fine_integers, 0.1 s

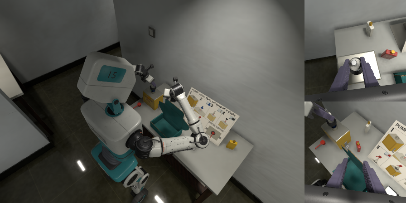R 467 -93 357, 36 35 -87, 56 -82 -10, 42. L 576 183 248, 49 -5 -87, -11 -99 0, 29. Base. Camera -198 -530 1252, 47 44 -76, 68 -73 0
46748,-9264,35709,-27077,-7954,-6737,4206,57574,18260,24814,30048,-1636,8007,2889,0,0,0

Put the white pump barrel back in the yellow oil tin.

46747,-9261,35712,-27078,-7953,-6738,4206,57568,18119,24313,30045,-1636,8018,36,3,0,2
